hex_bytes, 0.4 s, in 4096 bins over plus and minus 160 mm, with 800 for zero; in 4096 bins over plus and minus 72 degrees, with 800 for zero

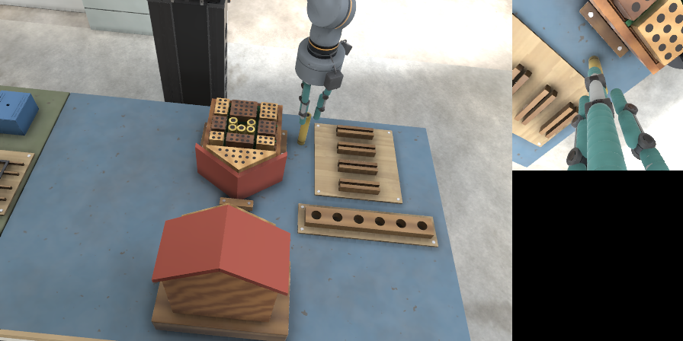R 174 750 713, 1 100 0, -100 1 8, 32. Base. Camera 1666, 5 81 58, 100 -6 0

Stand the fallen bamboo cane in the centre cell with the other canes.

7FE80583D7FC7FE800EC6800800800
